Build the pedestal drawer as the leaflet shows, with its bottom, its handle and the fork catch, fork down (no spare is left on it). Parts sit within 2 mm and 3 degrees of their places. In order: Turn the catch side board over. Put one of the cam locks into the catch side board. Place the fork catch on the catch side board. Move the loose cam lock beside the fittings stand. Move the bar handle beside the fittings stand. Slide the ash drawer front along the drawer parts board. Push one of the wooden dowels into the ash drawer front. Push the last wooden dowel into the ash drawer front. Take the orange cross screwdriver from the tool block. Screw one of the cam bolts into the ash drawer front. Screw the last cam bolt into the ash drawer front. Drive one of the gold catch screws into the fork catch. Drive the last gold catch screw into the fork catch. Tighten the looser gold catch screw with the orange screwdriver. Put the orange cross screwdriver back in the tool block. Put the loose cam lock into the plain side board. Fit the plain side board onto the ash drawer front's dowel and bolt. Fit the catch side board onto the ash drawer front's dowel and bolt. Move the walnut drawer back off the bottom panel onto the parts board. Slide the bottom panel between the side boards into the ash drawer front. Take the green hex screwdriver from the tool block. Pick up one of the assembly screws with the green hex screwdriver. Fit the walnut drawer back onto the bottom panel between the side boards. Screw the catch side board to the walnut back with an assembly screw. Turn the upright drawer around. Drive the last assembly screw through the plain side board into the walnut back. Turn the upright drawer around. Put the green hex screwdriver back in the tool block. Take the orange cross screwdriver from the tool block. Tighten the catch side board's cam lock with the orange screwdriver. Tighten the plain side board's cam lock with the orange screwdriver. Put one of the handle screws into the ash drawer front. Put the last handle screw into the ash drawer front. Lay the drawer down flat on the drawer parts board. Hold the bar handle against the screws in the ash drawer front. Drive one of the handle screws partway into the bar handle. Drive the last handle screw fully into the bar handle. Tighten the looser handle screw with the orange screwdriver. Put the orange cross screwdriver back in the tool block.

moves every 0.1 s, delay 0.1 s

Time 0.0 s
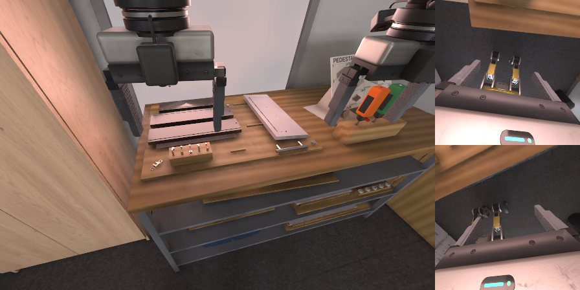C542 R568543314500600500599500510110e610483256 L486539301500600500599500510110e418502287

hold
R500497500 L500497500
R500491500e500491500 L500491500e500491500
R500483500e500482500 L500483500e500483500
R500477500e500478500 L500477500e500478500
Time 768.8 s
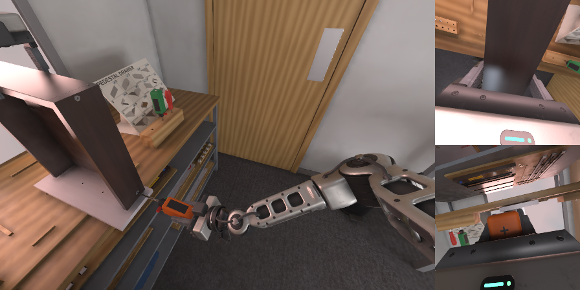C542 R469628314414539533464500407042e576566299 L395537339496600502536500593087e393503269

R497497500
R497497499
R497497500
R497497501 L498512497497500501500
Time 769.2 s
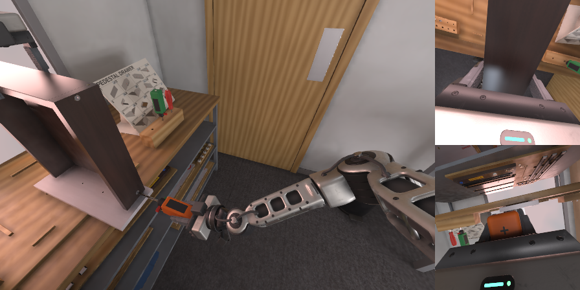C542 R469627314415540534463500407042e575565300 L395537339496600502536500593087e393503269

R496497502
hold
R495497502
hold
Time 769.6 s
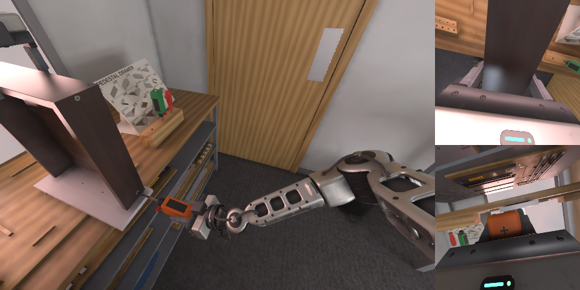C542 R469627314414540533464500407042e575565300 L395537339496600502536500593087e393503269

hold
hold
R495496502
R495495502
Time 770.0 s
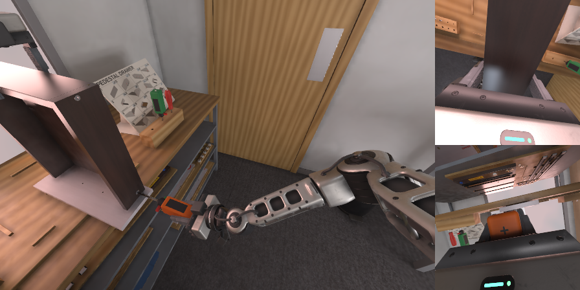C542 R469627314415540533464500407042e575564300 L395537339496600502535500594087e393503269

R494494502
R493493503
hold
hold
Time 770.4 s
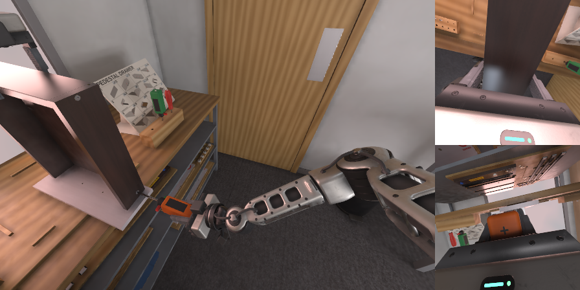C542 R469627314415541533464500407042e575563301 L395537339496600502535500594087e393503269

R493494502
hold
hold
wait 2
R494495502e498503499
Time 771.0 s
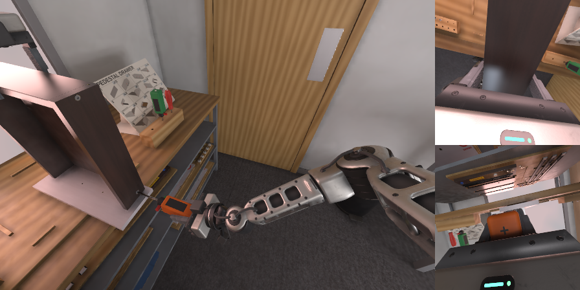C542 R469627314415541533464500407042e574563301 L395538339496600502535500594087e393503269

R496497501
R498499500
R502500498501500503500 L499510498
R505500497 L499509498
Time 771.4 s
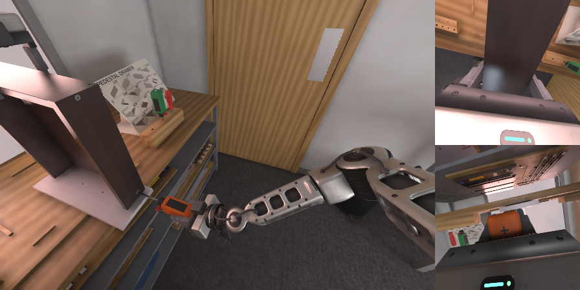C542 R469627314415540534463500407042e575563301 L395538339496600501535500594087e393503269

R508499495 L500506498498501501500
R510498494 L500502498
R510492492 L500499499499501501500
R508486491 L501496499
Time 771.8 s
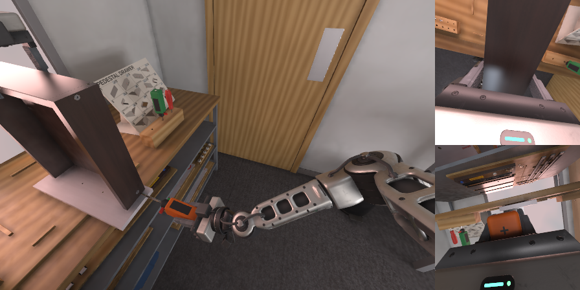C542 R473626312414539534464500407042e579564299 L395537339496600501535500594087e394503269

R506486492 L501494499500501501500
R503489493500500500500 L501493499
R502493496
hold
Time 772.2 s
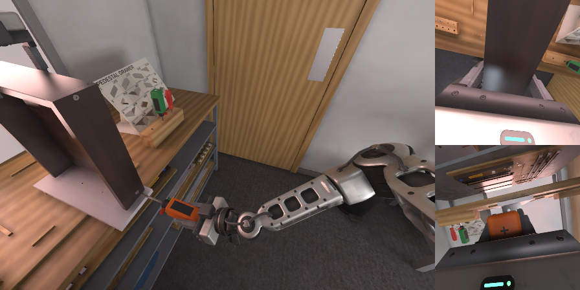C542 R475621309414539534464500407042e582560299 L395537339496600501536500593087e394503269

hold
hold
R508498500500502500500
R519497502500505500500 L501494499
R533495505500509501500 L502495499
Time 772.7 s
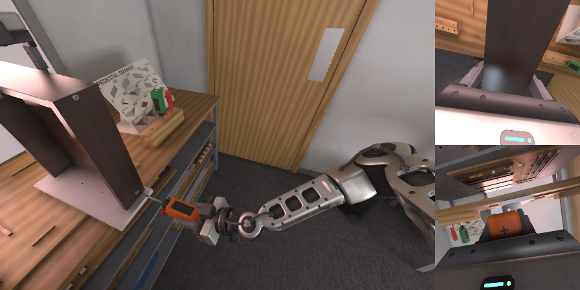C542 R476621309415539535462500407042e583559299 L395537339496600501536500593087e394503269

R545494506500512501500 L502496499
R551494506501513500500e537492481
R553494507501514500500e536490479 L501497499
R554493508500515501500e539493471
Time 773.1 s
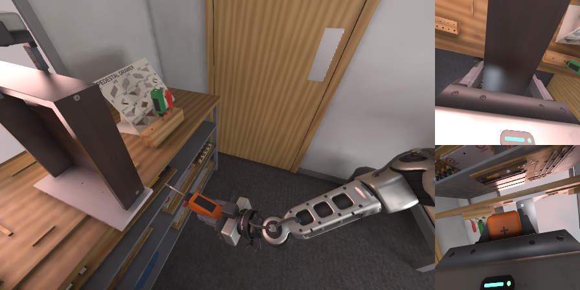C542 R497618312423539550445500416042e601556290 L395537339496600501536500593087e394503269

R554493507500515501500e540495464 L501504499500500500523
R554494507500514500500
R554494507500514500500 L500502499500500500500
R554493508501515500500 L498494500
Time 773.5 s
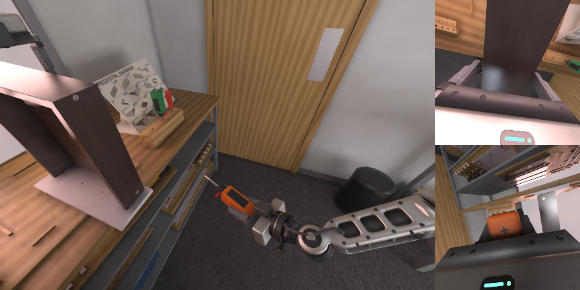C542 R521616316436539566428500431042e616551275 L395538339496600502536500593110e393503269

R554494508501515500500 L499483499
R554494507500514500500 L501469499
R554494507500514500500 L501461500
R553493506500514501500 L500466500
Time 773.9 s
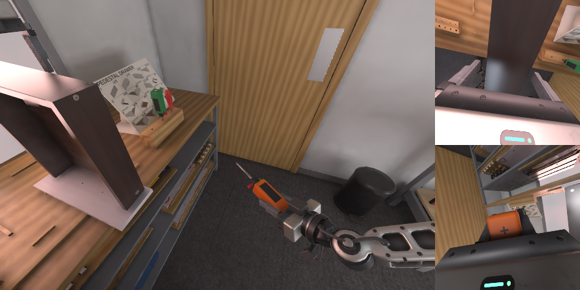C542 R542613318450539577416500446042e624546264 L395530339497600502536500593110e396500270

R549494506500514501500 L499477500
R537495505501511500500 L499489500500495500500
R524496503501507499500 L499497500500490500500
R512498501 L499501500500484500500
